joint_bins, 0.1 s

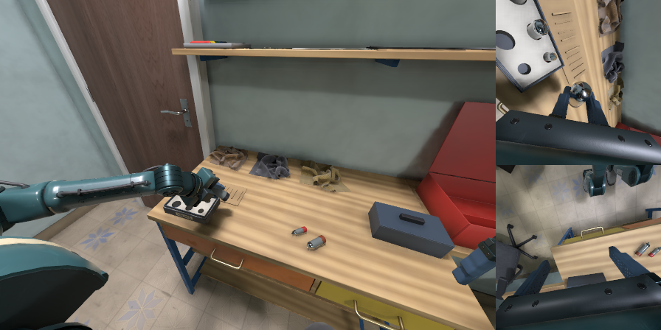R joints 98 75 -86 122 98 -99 48, 362 -316 997, 0 0 -100, 0 100 0, 110. L joints 51 74 -66 123 43 -49 -62, 493 281 899, 69 -17 -71, 57 -48 67, 29. Torso joints 365. Base. Head 20 34. Camera 112 31 1311, 77 28 -57, 34 -94 0

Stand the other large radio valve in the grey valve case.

128 128 128 128 128 128 128 255 129 134 127 128 130 130 112 54 128 128 128 128 128 128
